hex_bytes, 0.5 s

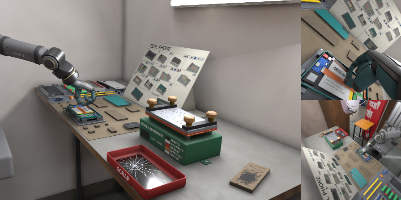R -233 316 1024, 3 100 1, 92 -3 40, 0, tips 14 32 90, 16 45 92, 5 37 59. Base. Camera 353, 1 26 96, 100 -4 0

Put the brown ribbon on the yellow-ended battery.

8097F083280C802804FFF800800800800800800800800800800800800
